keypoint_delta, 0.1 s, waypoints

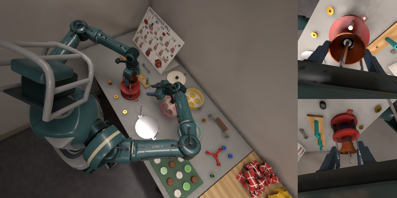R 87 833 458, -62 71 33, -46 0 -89, 52. L -40 857 545, -5 99 -10, 46 11 88, 83. Base. Camera 1020, 8 90 43, 100 -9 0

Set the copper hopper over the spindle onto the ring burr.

R500500499500500502500501502 L495503488503492509512509526 B500500500
